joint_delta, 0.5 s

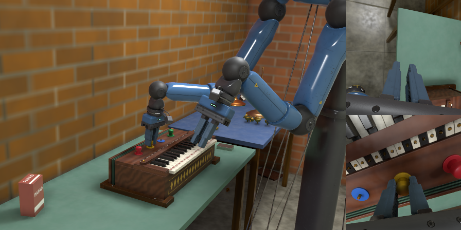R joints -4 22 74 -6 -92 59, 584 -201 145, 9 -10 -99, 82 57 1, 23. L joints 10 15 114 0 -101 -150, 572 306 324, 47 8 -88, 58 -78 24, 15. Torso joints 785. Base. Camera 946 1241 677, -29 -92 -27, -96 29 4

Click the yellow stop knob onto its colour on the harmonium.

R501499495502499499477 L499502498499499500500 T499 B500500500
